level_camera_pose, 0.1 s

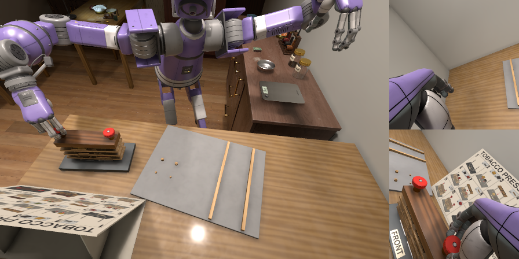R -405 458 373, 0 100 0, 56 0 -83, 24, tips 10 28 123, 25 64 125, 7 69 125, -10 40 61. L 382 223 555, 0 100 0, -30 0 96, 96, tips 15 12 123, 21 -106 124, 4 -106 125, -13 -107 122. Base. Camera 1438, 3 76 64, 100 -4 0
R399614343500600500556500417024t500500500i500500500m500500500r500500500 L596556389500600500470500596096t500500500i500500500m500500500r500500500 B500500500

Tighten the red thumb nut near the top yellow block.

R398614343500600500538500408009t512536485i495481493m499479491r500500497 L595556389
